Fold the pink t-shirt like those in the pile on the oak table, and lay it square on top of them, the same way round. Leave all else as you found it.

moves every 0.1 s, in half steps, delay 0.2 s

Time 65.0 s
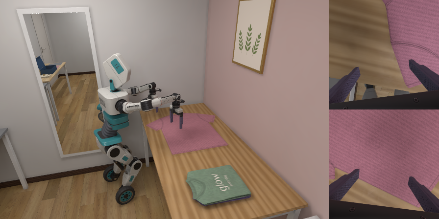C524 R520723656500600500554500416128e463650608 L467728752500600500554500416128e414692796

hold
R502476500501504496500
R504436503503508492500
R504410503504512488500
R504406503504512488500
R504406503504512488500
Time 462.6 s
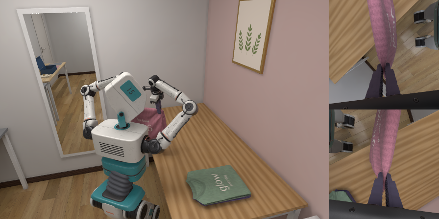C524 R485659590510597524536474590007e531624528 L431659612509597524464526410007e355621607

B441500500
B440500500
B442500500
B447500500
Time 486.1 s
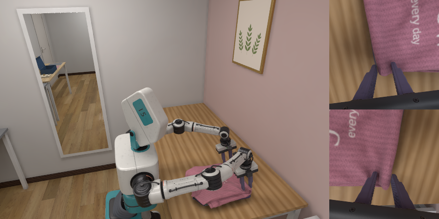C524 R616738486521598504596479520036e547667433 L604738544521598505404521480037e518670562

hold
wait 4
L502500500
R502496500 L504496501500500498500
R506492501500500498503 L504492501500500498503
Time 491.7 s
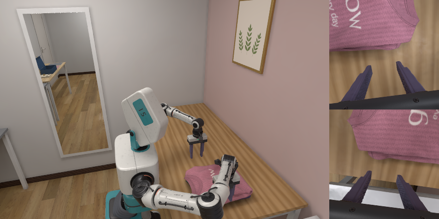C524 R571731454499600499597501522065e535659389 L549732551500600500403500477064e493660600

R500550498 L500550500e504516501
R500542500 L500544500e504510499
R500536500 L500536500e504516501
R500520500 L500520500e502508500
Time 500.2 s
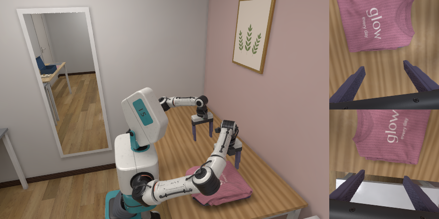C524 R574685466508600502597492522100e531639402 L556685544508600501403508478100e493639586

B459500499
B451500499
B444500500
B439500500
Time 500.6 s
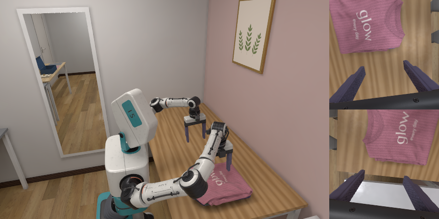C524 R557685462508600502597492521100e514639398 L540685539508600501403508478100e477639582

B436500499
B434500499
B434500499
B435500499
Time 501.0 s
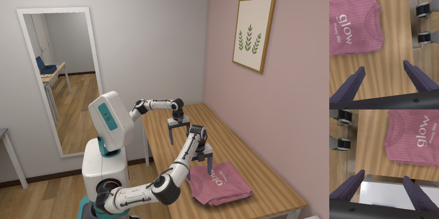C524 R530685455508600502597492521100e487639392 L512685533508600502403508479100e450639576

B439500499
B444500499
B451500499
B459500499
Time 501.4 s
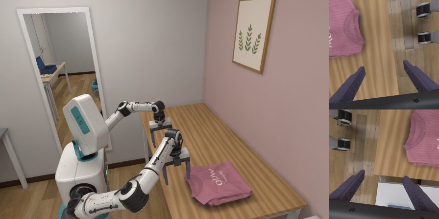C524 R503684449508600502597492521100e460639386 L486685527509600502403509479100e424639570

B469500500
B479500500
B490500500
hold
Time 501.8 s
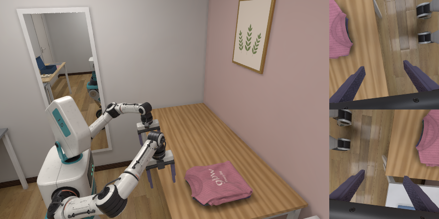C524 R489684445508600502597492521100e446639382 L472684523509600502403509479100e410639567

hold
hold
hold
hold
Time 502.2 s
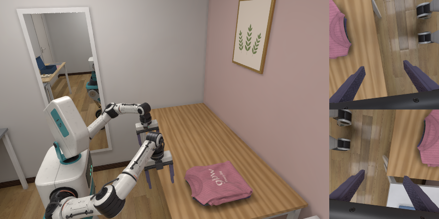C524 R489685445508600502597492521100e446639382 L472685523508600501403509479100e410639567

hold
hold
hold
hold
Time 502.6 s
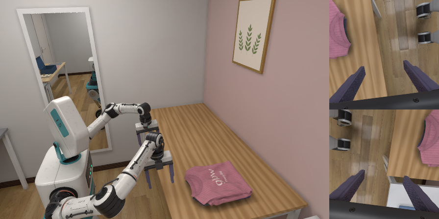C524 R488685445508600502597492521100e446639382 L472685523508600501403509479100e409639567

hold
hold
hold
hold
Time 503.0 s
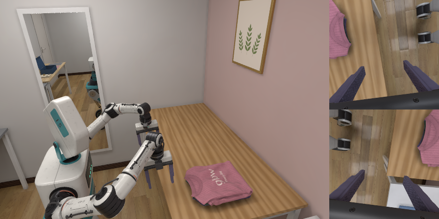C524 R488685445508600502597492521100e446639382 L472685523508600501403509479100e409639567

done
